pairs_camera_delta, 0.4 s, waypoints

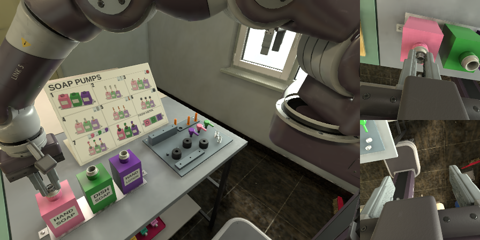R 371 -288 747, -4 83 56, 73 -35 58, 94. L -306 154 427, -5 83 55, 74 -34 58, 16. Base. Camera 519, 5 -83 -55

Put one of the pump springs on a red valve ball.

R: position x=+0 y=+0 z=+0 rotation rx=-0.2 ry=-0.1 rz=+0.1 | L: position x=-1 y=+0 z=+0 rotation rx=-0.2 ry=+0.1 rz=+0.2 grip=+15 | base forward=+0 left=+0 turn_left=+0.0
